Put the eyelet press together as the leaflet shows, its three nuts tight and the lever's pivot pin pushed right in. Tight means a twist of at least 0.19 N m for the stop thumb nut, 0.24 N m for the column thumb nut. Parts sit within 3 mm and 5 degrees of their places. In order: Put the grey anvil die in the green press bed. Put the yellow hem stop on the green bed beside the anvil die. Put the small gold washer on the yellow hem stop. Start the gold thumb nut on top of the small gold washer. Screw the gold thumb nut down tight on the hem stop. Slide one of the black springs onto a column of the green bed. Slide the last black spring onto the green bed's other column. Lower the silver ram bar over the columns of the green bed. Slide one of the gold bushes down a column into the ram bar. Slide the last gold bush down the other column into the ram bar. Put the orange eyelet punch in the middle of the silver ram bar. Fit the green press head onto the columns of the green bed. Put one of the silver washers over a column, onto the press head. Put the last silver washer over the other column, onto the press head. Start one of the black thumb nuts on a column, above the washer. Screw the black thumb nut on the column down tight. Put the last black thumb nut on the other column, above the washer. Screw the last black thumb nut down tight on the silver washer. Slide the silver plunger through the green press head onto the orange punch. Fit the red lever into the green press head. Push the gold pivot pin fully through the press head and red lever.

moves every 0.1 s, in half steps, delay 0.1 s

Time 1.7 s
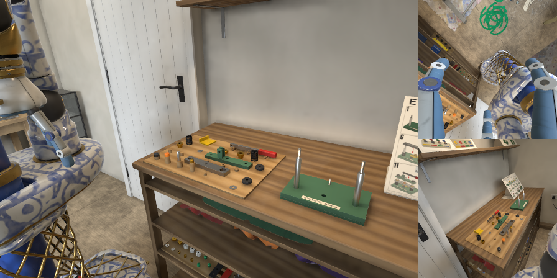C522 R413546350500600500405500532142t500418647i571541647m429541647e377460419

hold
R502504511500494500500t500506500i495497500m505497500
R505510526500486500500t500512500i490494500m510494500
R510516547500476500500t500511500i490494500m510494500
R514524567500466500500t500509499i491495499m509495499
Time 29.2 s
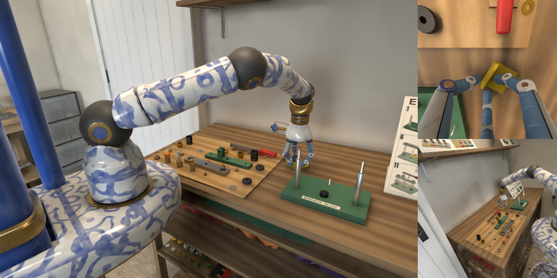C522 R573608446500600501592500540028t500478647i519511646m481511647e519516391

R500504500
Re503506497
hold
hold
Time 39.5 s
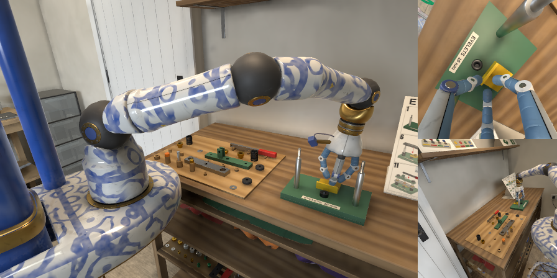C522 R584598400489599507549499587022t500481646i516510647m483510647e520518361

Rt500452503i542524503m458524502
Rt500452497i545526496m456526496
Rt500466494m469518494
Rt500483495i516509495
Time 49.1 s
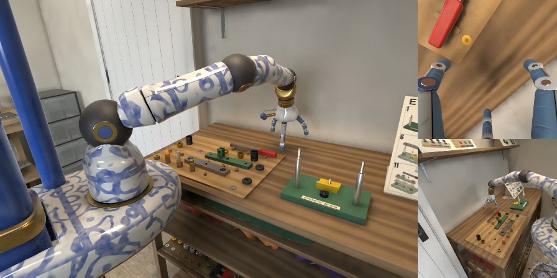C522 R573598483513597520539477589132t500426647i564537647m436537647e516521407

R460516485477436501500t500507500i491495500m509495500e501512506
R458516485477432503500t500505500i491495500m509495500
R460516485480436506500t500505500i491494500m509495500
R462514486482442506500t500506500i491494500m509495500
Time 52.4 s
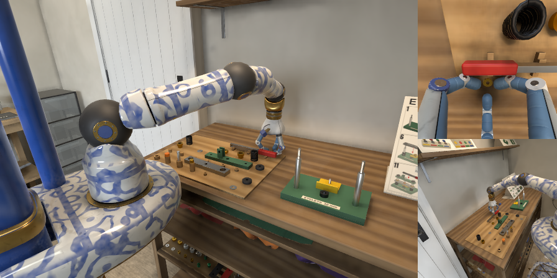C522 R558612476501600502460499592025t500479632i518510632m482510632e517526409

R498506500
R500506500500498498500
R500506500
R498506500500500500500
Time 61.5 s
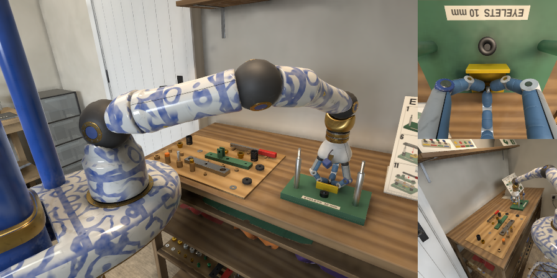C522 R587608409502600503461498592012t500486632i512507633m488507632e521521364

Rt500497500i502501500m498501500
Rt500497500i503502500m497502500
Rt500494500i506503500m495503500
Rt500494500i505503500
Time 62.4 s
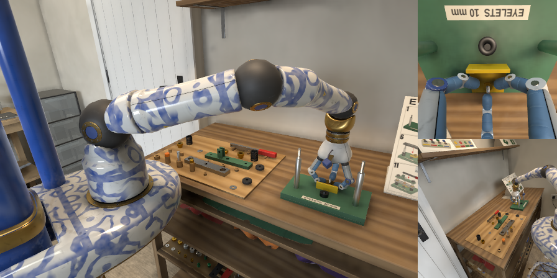C522 R587608409502600503461498592027t500477632i518511632m482510632e521521364

R500482500t500502500
R500466500
R500460500
R500462500
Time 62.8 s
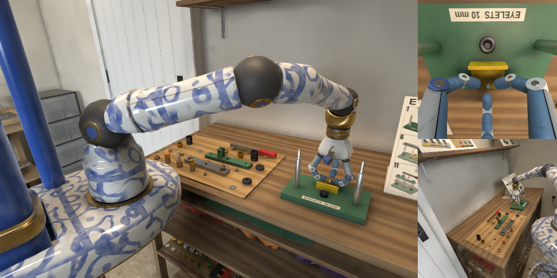C522 R587603409502600503461498592026t500479633i518511632m482510632e521518364

R500478500
R500492500
hold
hold
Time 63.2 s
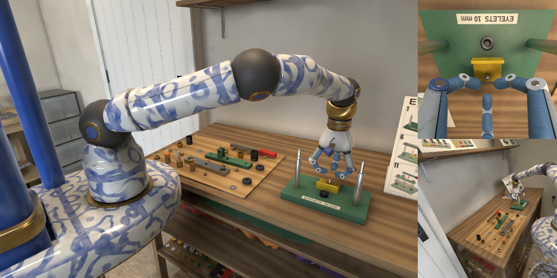C522 R587600409502600503461498592026t500479633i518511632m482510632e520516364

hold
Rt500493506i506503506m494504506
Rt500479513i522513515m477513515
Rt500454515i537522515m462522515
Rt500454508i543525507m457525507
Rt500465500i529517500m471517500
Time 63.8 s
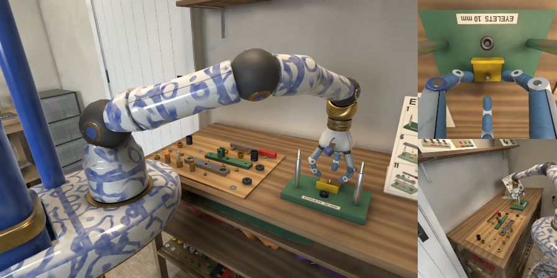C522 R587600409502600503461498592094t500444649i547527649m453527649e520516364

Rt500482497i517510497m483510497
Ri507504498
Rm497502499
hold
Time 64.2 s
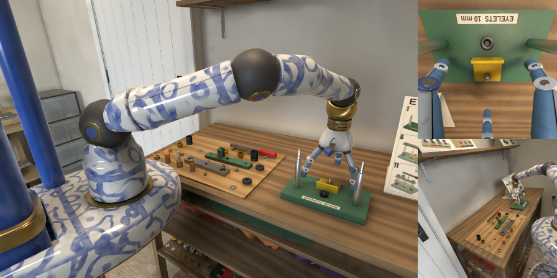C522 R587600409502600503461498592142t500419647i570541647m429541647e520516364

R498498502t500505500i498499500m502499500
R487490512500498500500t500513500i493496500m507496500
R475480523500494500500t500512500i490494500m510494500
R457468540500492500500t500509500i491494500m509495500
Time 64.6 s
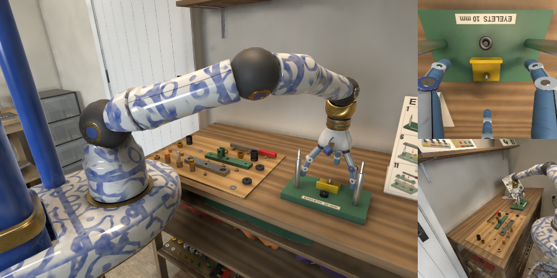C522 R586599410502600503460498592138t500425647i567539647m432539647e520515364

R443462553500490500500t500506500i491495500m509495500e487460505
R433466565498488500500t500504500i491495500m509495500e486462509
R425474572498486502500t500504500i491495500m509495500
R420484575500486502500t500506500i491495500m509495500
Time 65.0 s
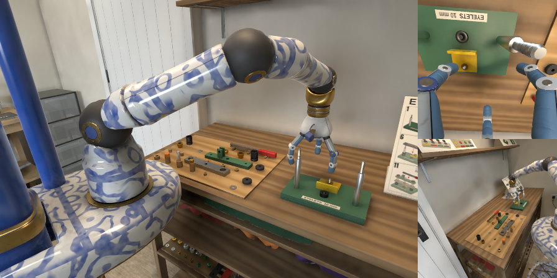C522 R572591423503600502452499588110t500436647i554531647m446531647e516505366

R420494577500486502500t500507500i491495500m509495500
R420498577500486502500t500508500i491494500m509494500e495484534
R420500577500486502500t500508500i490494500m510494500e496490536
R420500575500486502500t500508500i490494500m510494500e495490540
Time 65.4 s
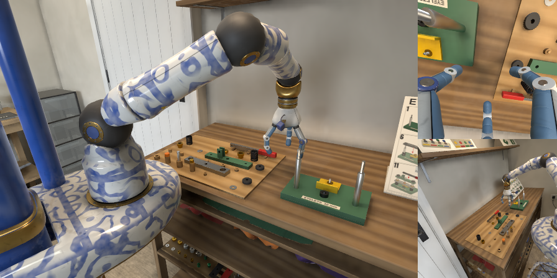C522 R557590438502600502444500583090t500443647i544526647m456526647e514500372

R420500575500486502500t500508500i489494500m511494500e496492546
R422500575500486502500t500508500i489494500m511494500
R420500575500486502500t500511500i489494500m511494500
R420500577500486502500t500512500i490494500m510494500
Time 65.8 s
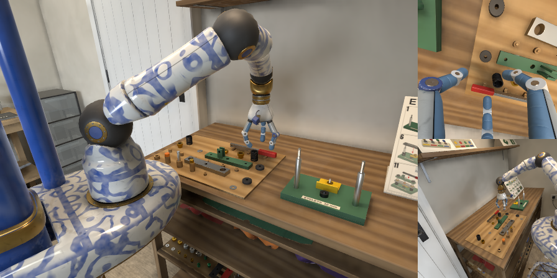C522 R539590454501600501436500577064t500453647i532518647m468518647e513498382

R420502577500486502500t500512500i495497500m506497500e494506558
R420504575500486502500t500513499i496498499m504498499e493510560
R423510571500486502500t500505498i493496497m507496497e491512561
R435528562500488500500t500513495i481489491m518489491e494520558
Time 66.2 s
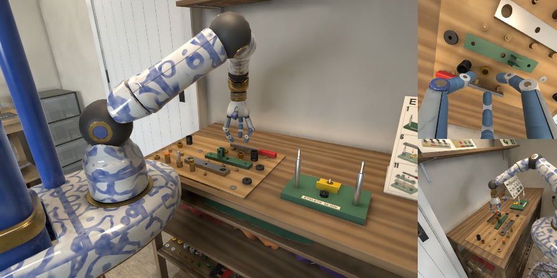C522 R522590471500600500428500569040t500469647i523513647m477513647e511499395

R453548547500492500500t500503501i501500501m499500501
R474552525502494500500t500508498i493496497m507496497
R490542510t500497502i510506504m491506504
R498522502
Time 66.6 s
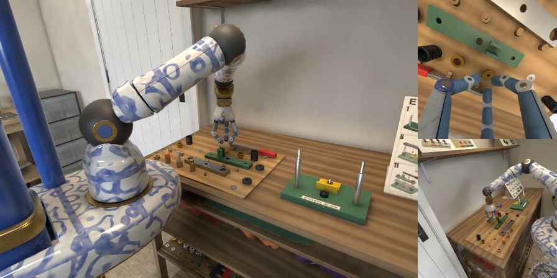C522 R511599481500600500423500564022t500477645i515509644m485509644e510504407

Rt500496502
Ri503502501
hold
R500502500m499500500
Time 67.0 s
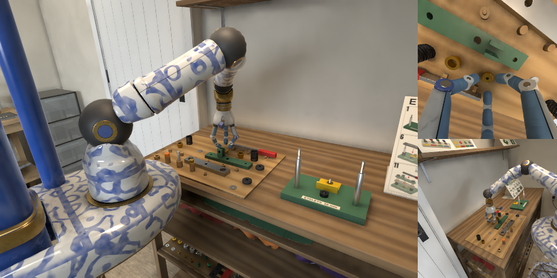C522 R511602481500600500423500564034t500474646i522513646m479513646e510505407

R500514502
R500524502498502502500
R500528500
R500528500
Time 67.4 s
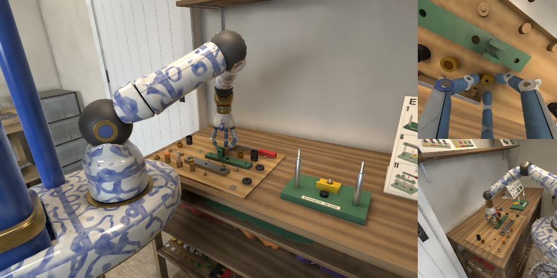C522 R511607482500600499424500564035t500474646i522513646m478513646e511508409

R500516500
R500504500
hold
hold
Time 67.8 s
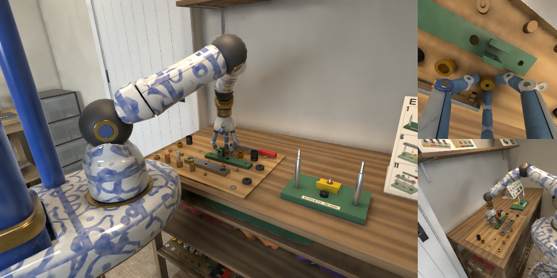C522 R511609482500600499424500564035t500474646i522513646m478513646e511509410

Rt500502500i498499500m502499500
Rt500505500i496498500m504498500
hold
Rt500505500i496497500m504498500
Rt500505500i496497500m504497500
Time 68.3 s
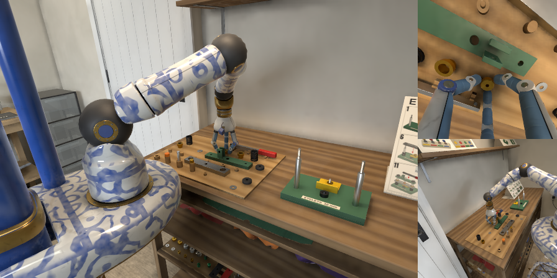C522 R511609482500600499424500564027t500479646i518511646m481511647e511509410

Rt500505500i496497500m504497500
Rt500499500i496498500m504497500
Rt500503499i496498498m504498498
Rt500509496i490494494m510494494
Rt500514494i485491491m516491491
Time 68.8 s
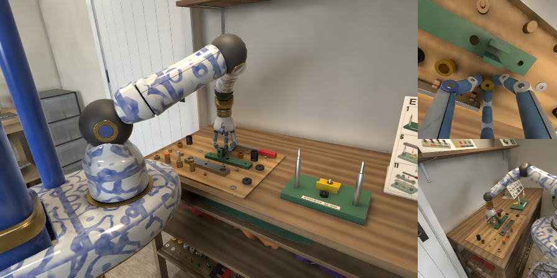C522 R511609482500600499424500564021t500482647i516509647m484509647e511509410

Rt500513494i484491491m516491491
hold
R500496500i485493492
R500482500
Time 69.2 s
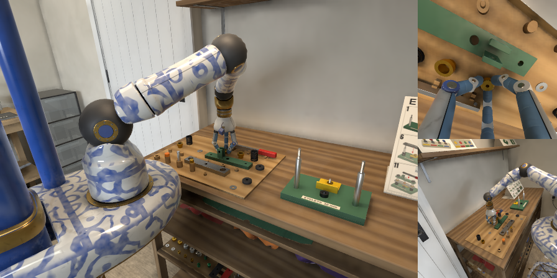C522 R511609482500600499424500564018t500483646i515508646m485509646e511509410

R502464498t500508496i490496495m511493494
R511448488500502500500e500476473
R524440474500504500500
R546450457500508500500i488494494
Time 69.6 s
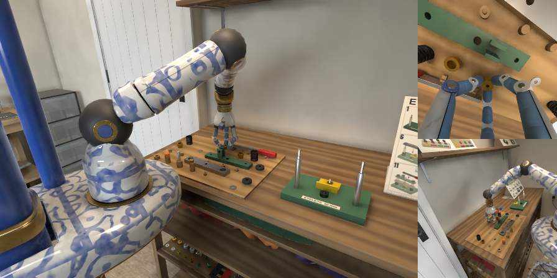C522 R512602481500600500424500565019t500483646i515508646m485509646e511505407

R562466440500510500500t500510495i487494493m513491492
R570480431500512500500t500511495i486493493m514491492
R574490430500514500500e513498439
R574494430500514500500
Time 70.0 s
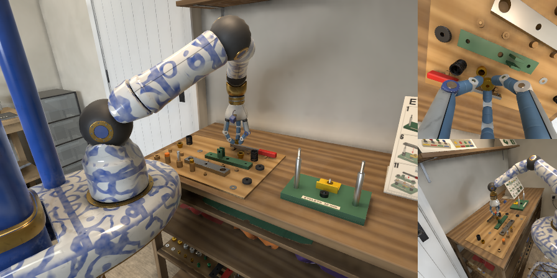C522 R524594469500600500429500570018t500483646i515508646m485509646e512499395

R574496430498512500500i485493492m515491491
R573496430498512500500m515490491
R573494430500514500500e506506452
R573494428500514500500e508510453
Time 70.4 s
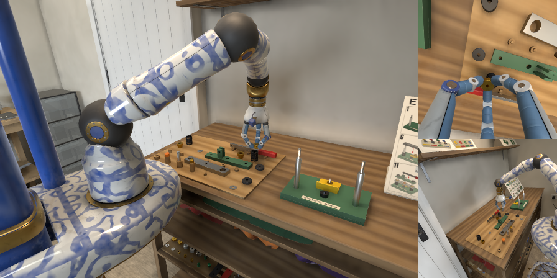C522 R540593453500600500436500577018t500483646i515508646m485509646e514500383

R573494428500512500500e507510459
R573496430498512500500e506512464
R573496430498512500500
R574496430500512498500
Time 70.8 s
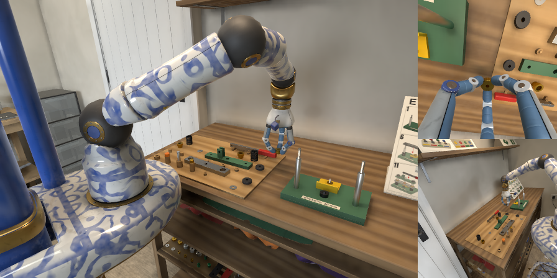C522 R557591438499600500444500583018t500483646i515508646m485509646e515502373

R574498430500514498500
R573506430498514500500
R570516433498512500500e512536484
R565522438500512498500
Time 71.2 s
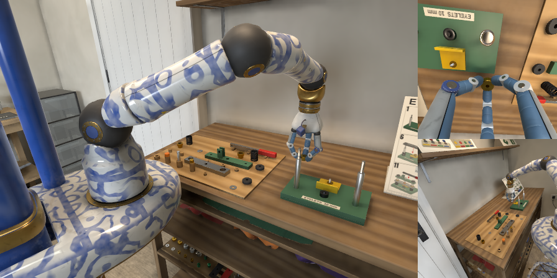C522 R575592420499600500454500589018t500483646i515508646m485509646e518509367

R555524446500510498500
R541522462498508498500
R528516475
R515508487
